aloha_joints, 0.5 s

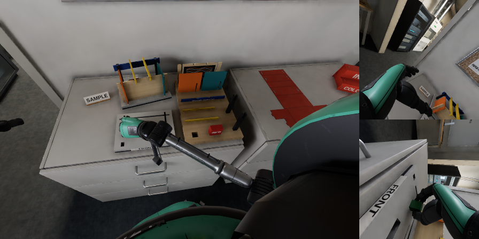R joints 7 16 -33 101 5 -36 -53, 505 -42 761, 72 -22 -66, 28 96 -1, 19, tips 15 27 124, 24 62 126, 6 62 126, -10 43 56, -22 42 51. L joints -14 17 12 143 25 -52 83, 460 220 1026, 65 -70 -31, -71 -70 10, 96, tips 15 12 123, 21 -106 124, 4 -106 125, -13 -107 122, -28 -104 102. Torso joints 274. Base. Head -26 50. Camera 108 -34 1318, 51 -29 -81, -44 -90 4
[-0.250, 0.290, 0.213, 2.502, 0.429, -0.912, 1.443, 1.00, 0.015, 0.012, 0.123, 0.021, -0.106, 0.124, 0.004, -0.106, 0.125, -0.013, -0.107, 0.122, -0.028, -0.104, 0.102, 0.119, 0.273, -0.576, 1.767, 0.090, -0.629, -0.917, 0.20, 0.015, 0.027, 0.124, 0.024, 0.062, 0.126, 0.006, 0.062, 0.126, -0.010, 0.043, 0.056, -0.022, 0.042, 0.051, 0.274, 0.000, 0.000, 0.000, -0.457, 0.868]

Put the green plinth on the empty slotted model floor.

[-0.248, 0.290, 0.212, 2.502, 0.428, -0.913, 1.443, 1.00, 0.015, 0.012, 0.123, 0.021, -0.106, 0.124, 0.004, -0.106, 0.125, -0.013, -0.107, 0.122, -0.028, -0.104, 0.102, 0.121, 0.272, -0.577, 1.760, 0.091, -0.627, -0.917, 0.23, 0.015, 0.026, 0.124, 0.023, 0.064, 0.126, 0.006, 0.064, 0.126, -0.010, 0.042, 0.056, -0.021, 0.042, 0.051, 0.274, 0.000, 0.000, 0.000, -0.457, 0.868]
